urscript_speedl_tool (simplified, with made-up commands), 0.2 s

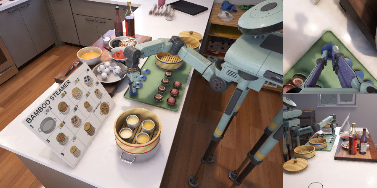R -46 763 860, 0 100 0, -42 0 91, 12. Base. Camera 809, 0 68 73, 100 0 0

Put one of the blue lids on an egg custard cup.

speedl(in_tool([-0.001, 0.000, -0.041, 0.00, 0.00, 0.00]), a=5)
rq_move(240)
set_base([0.000, 0.000, 0.00])
